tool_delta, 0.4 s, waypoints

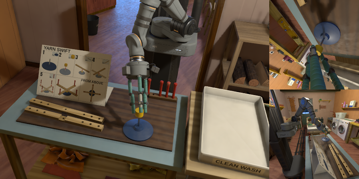R 60 686 796, 10 73 -68, -9 69 72, 41. Base. Camera 820, 3 59 81, 100 -6 0

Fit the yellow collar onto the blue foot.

R500520521500500500490
